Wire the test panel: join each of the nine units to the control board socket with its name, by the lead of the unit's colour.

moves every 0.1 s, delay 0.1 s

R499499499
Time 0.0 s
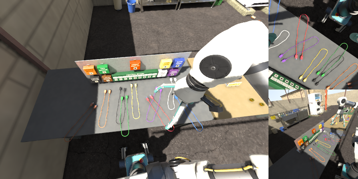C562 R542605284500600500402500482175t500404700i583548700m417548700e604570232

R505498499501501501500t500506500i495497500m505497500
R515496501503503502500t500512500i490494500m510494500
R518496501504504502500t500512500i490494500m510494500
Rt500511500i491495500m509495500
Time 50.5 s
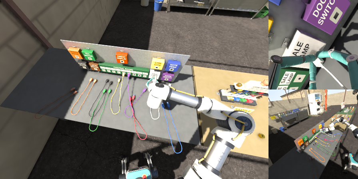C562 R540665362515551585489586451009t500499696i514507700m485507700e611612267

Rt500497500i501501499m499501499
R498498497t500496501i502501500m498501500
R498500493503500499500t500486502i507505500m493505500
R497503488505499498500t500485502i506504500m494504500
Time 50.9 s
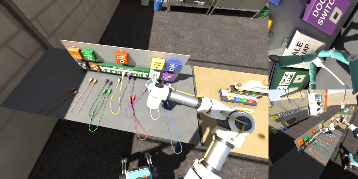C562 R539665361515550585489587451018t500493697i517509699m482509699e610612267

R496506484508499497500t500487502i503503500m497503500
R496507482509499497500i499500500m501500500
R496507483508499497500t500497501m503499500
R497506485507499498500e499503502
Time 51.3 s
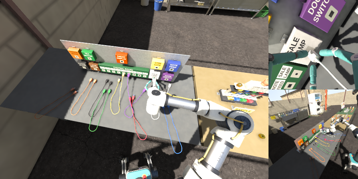C562 R539667356516541590492591459031t500480699i519511699m480511699e610613268

R498503490t500499501
R498501494503500499500
hold
R499499499
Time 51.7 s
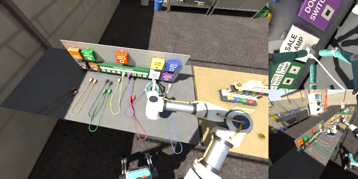C562 R538668354515537591494593463030t500479700i519511699m481511699e610613268

hold
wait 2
R500501499506500499500t500503500i498499501m501499501
R500503498511500498500t500505500i496498501m503498501
R500505498516500497500t500505500i496498500m504498500
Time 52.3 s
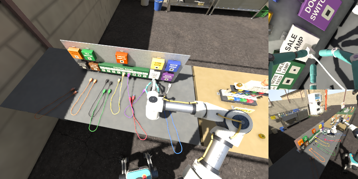C562 R538668354516534593494594466028t500480700i518510700m482510700e609614269

R500504498517500497500t500505500i495497500m505497500
R500502498t500505500i495497500m505497500
R500501498507500499500t500505500i495497500m504497500
Rt500505500i495497500m505497500
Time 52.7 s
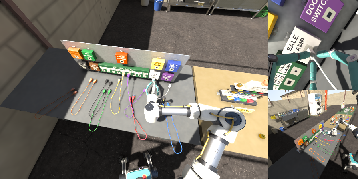C563 R539669354516519597497598482014t500487700i512507700m488507700e607617271

R499499499t500505500i495497500m505497500
Rt500505500i495497500m505498500
R499498500t500506500i495497500m505497500
R499497500t500503499i496498498m504498498e498499500
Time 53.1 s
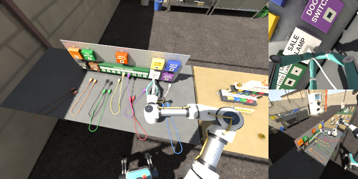C562 R539669354516517597497599483004t500492700i507504701m492505700e607617272

R498495501t500508497i490494496m510494496
R498494502t500512495i484490493m516490493
R498493502t500514495i482489492m518489492
R500495504
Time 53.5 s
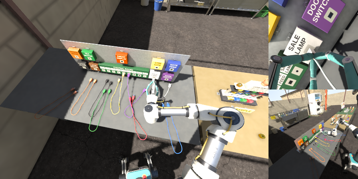C562 R538668354517517597497599483002t500494700i506504700m492505700e606616272

R501496506
R502498509
R503498511
R503499513
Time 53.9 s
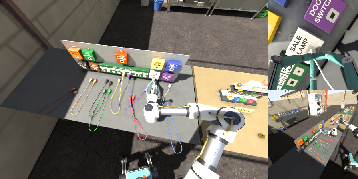C562 R538667355516517597497598483001t500495699i506504700m493505700e607616272

R504499514
R504500516
R504500514
hold
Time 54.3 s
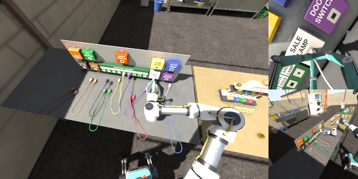C562 R539667358516517597497598483001t500495699i506504699m493505699e608617273

R504501514
hold
hold
R502500509t500509496i486491494m515491494
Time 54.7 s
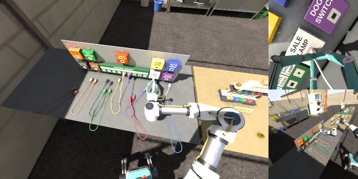C562 R539667358516517597497598483001t500495699i506504699m493505699e608617273

R501499504t500498499i498498498m503497498
R500498501t500485500i511506500m490505500e497496500
R499497499t500481501i515509501m486508501e498496500
Rt500481502i517510502m484509502
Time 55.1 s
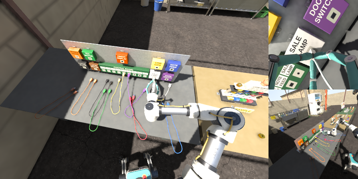C562 R539667357516517597497598483022t500481699i515508699m486508698e607616272

R498496496499501500500t500493501i508505501
R497490494495502502500t500499500i502501500m498501500
R496481490491504505500
R493474486486506507500
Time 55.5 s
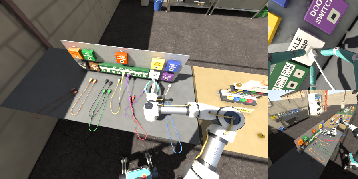C563 R538666356518522596495598479039t500475700i522513699m477513700e607614271

R488473482483506509500
R481477481482507509500
R476484481481507510500e482485504
R473489483481507510500
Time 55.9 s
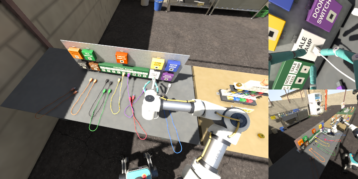C562 R534660350522542588482590461038t500475699i522513699m478513699e603609271

R471493484480507510500
R471495484480507510500
R471496485480507510500
R471497485481507510500
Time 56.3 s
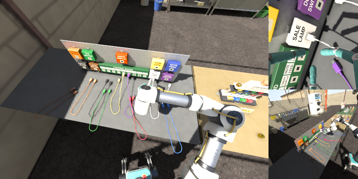C562 R525659343523564574469576443038t500475699i522513699m478513699e595606273

R472497485481507509500
R472497485481507509500
R472497485481507509500
R472498486481507510500
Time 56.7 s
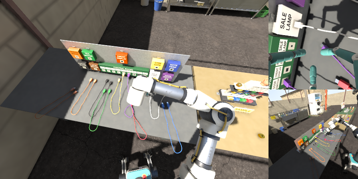C562 R515660337520581556456558431038t500475699i522513699m478513699e587606277

R473501486481507510500
R475507488481507510500
R478513490480507510500e484515511
R482520493481507510500
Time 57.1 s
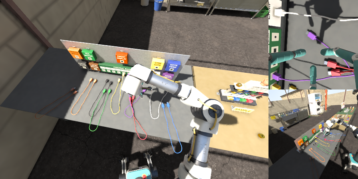C562 R507663332514593534445536425038t500475699i522513699m478513699e580609280

R486524496481508510500
R490527498481508510500
R493528499482507509500
R495525500484506508500
